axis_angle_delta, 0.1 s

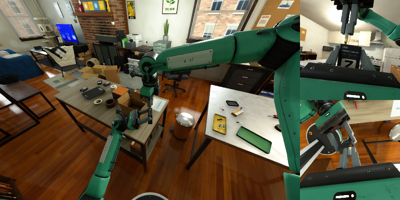R 517 -1 364, 0 -1 -100, 92 -39 0, 9. L 503 5 304, -1 -86 51, -100 1 -1, 54. Base. Head 0 40. Camera 140 0 710, 76 0 -65, 0 -100 0

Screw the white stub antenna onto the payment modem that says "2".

right position: 0.0 0.0 0.0; rotation: 0.00 0.00 -1.00 30.3; gripper: 0.7
left position: 0.0 -0.1 0.0; rotation: 0.96 -0.26 0.05 0.3; gripper: 4.4
base: 0.0 0.0 0.0
head: 0.1 0.0
